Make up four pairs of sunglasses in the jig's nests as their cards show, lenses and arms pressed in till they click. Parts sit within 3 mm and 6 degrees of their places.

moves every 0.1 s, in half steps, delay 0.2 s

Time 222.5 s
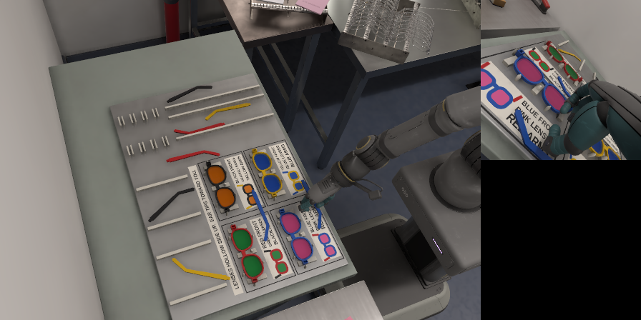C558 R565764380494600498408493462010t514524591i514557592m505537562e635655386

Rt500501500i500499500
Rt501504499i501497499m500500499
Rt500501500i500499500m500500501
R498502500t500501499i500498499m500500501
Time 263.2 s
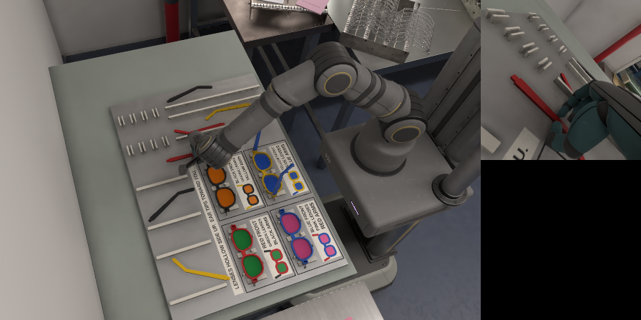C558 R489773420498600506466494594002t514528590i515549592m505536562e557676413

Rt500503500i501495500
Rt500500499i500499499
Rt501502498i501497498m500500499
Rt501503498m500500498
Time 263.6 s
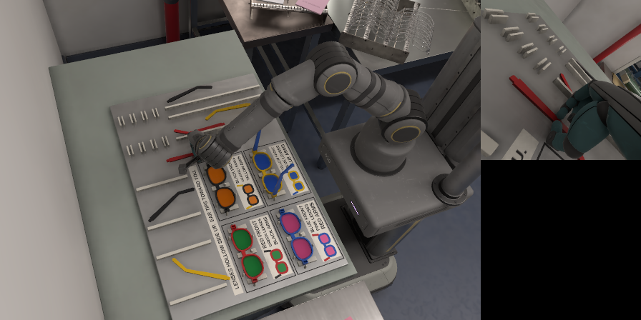C558 R489773421498600506466494594000t514529591i516546592m505536562e557676413

Rt501504499i501496499m500500497
Rm500500497
R500500500m500500497
Rt500505498i500495498m500500497
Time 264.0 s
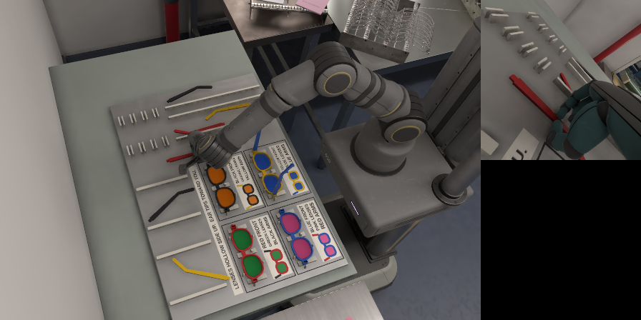C558 R489773421498600506466494594000t515529590i516546592m505536560e556676413

R500500500
Rt501506497i501494497m500500498
R500496500
R500488500t501507497m500500498
R500476500
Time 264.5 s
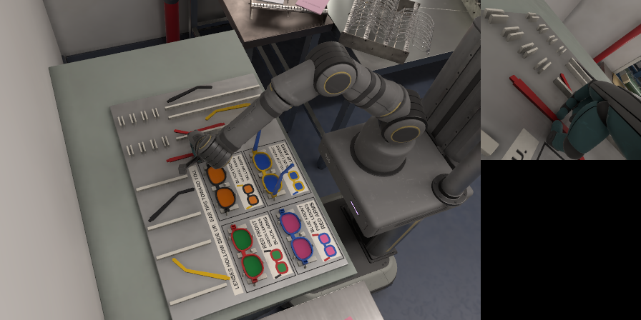C558 R489773421499600506466494594000t514529590i516546592m505536556e557676413

R500464500
R498458500m500501498
R498468500
hold
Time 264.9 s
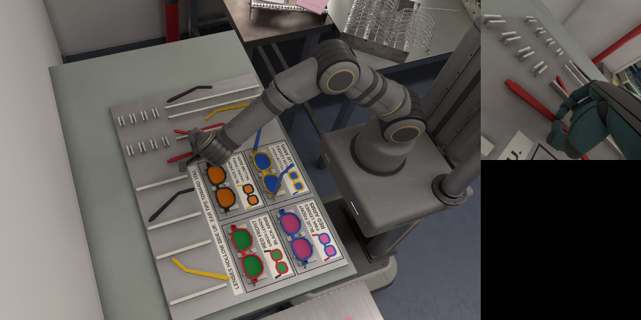C558 R489769421499600506466494594000t514529590i516546592m505536554e559673414

R500496500
hold
hold
R513484490510492497500
R525470478521484493500
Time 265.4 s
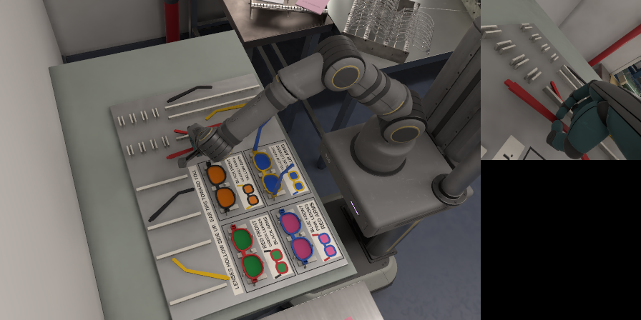C558 R489766421499600506466494594000t514530590i516546592m505537553e560672414

R541452463533474489500
R552446456540468484500
R559442452544466481500
R559444450546464481500
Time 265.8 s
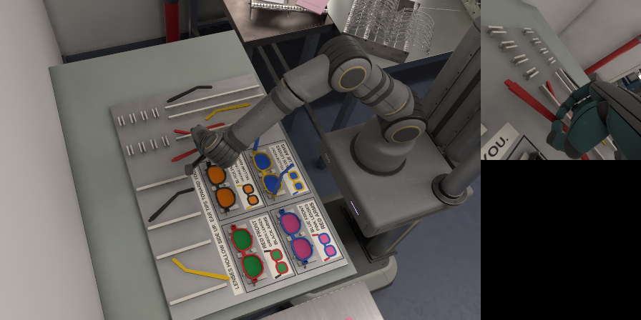C558 R493761417501599517458486589000t514530590i516546592m505537553e562669411

R559450450548464483500
R559454452548464483500
R557456453548464483500
R558458455546464481500
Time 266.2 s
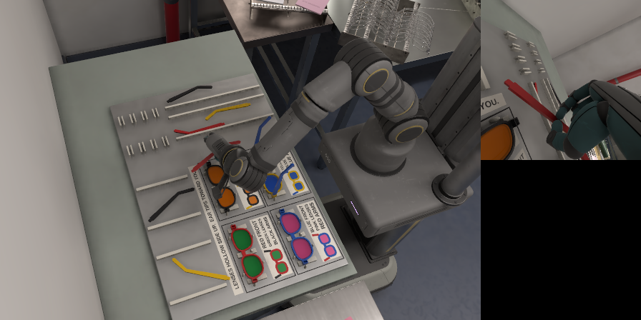C558 R505749408505588548434467567000t514530590i516546592m505537553e571664404

R556462455546466481500
R556464457546466481500
R556466457546464483500
R558472457546464483500
